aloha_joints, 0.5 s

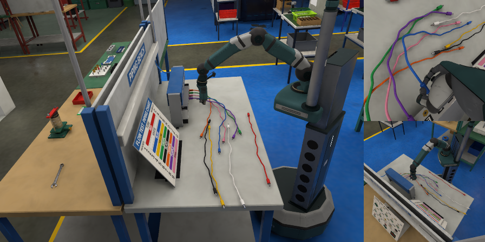R joints -34 47 80 46 -113, 581 314 88, 59 -27 -76, -61 48 -64, 2, tips 17 34 106, 20 57 108, 6 45 63. Torso joints 680. Base. Camera -484 1439 964, 62 -55 -55, -70 -71 -9
[-0.602, 0.823, 1.398, 0.794, -1.966, 0.02, 0.017, 0.034, 0.106, 0.020, 0.057, 0.108, 0.006, 0.045, 0.063, 0.680, 0.000, 0.000, 0.000]

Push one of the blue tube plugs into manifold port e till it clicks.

[-0.613, 0.925, 1.312, 0.787, -1.991, 0.00, 0.019, 0.043, 0.102, 0.020, 0.048, 0.102, 0.006, 0.045, 0.063, 0.680, 0.000, 0.000, 0.000]
